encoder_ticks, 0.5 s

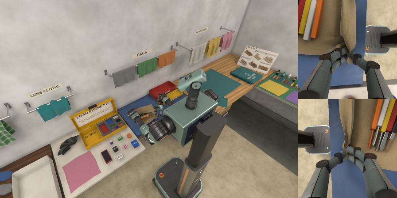R joints 19 -8 79 12 -102 5, 496 -104 812, -10 32 -94, 100 2 -9, 0, tips 0 -9 147, 12 5 147, -12 7 148. L joints 20 -9 77 11 -102 3, 500 100 812, -11 -32 -94, -99 5 10, 0, tips 0 11 146, 12 -4 147, -12 -5 148. Torso joints 763. Base. Camera -324 583 2072, 59 -42 -69, -60 -80 -3
2259,1955,2947,2180,887,2101,0,0,-9,147,12,5,147,-12,7,148,2274,1948,2925,2169,888,2087,0,0,11,146,12,-4,147,-12,-5,148,763,0,0,2048

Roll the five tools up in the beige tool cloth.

2251,1957,2951,2183,888,2100,0,0,11,137,12,-9,141,-12,-10,140,2265,1949,2929,2173,886,2082,0,0,-8,137,12,9,141,-12,10,140,763,0,0,2048
